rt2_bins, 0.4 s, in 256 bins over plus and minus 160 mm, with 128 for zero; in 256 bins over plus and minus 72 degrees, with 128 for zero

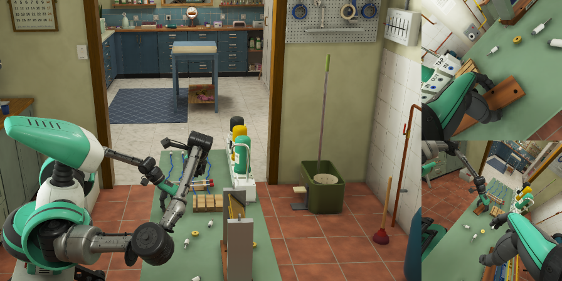R 470 -51 306, -16 2 -99, 19 98 -1, 74, tips 15 2 124, 24 91 126, 6 92 125, -10 40 66, -21 39 60. L 459 287 15, 0 0 -100, -92 38 0, 54, tips 15 -12 125, 24 -80 126, 6 -81 125, -10 -40 66, -22 -39 60. Base. Camera 252 -1363 984, 21 91 -37, 97 -23 -1

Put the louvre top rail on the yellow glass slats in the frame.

0 138 143 132 129 132 128 110 128 143 128 127 120 128 127 119 127 128 128 125 128 128 126 128 128 128 128 128 127 158 128 121 127 127 132 127 128 131 127 128 128 128 129 127 127 128 128 128
